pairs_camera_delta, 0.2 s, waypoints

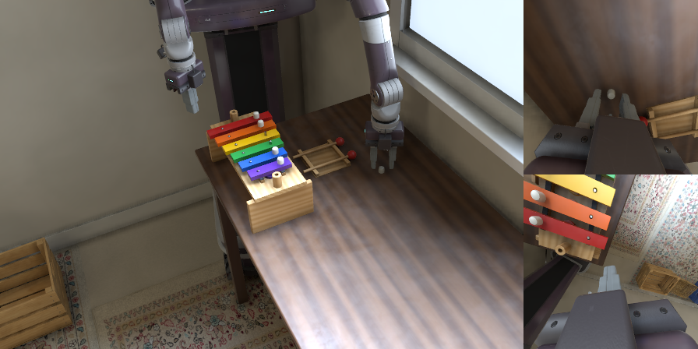R -183 -176 1472, 10 76 65, -60 56 -56, 0. L 324 -33 1505, 10 75 65, -99 -1 16, 36. Base. Camera 1743, -10 -75 -65

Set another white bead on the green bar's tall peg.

R: position x=+0 y=+0 z=+0 | L: position x=+1 y=+11 z=+9 rotation rx=-0.2 ry=+0.0 rz=+0.0 | base forward=+0 left=+0 turn_left=+0.0
